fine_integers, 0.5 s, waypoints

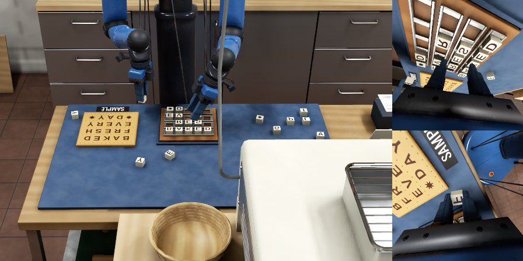R 329 -120 82, 0 0 -100, -93 36 0, 23. L 446 63 86, 9 -45 -89, 98 20 0, 44. Base. Camera 2104 35 1203, -81 2 -58, 2 100 1
32850,-12030,8190,17701,-25908,51,2277,44574,6349,8568,17314,21230,-4257,4378,0,0,0

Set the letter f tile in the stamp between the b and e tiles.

36872,-8692,8706,4500,-31105,24,0,52397,15817,8427,13192,25370,-2121,4378,-35,-59,-1
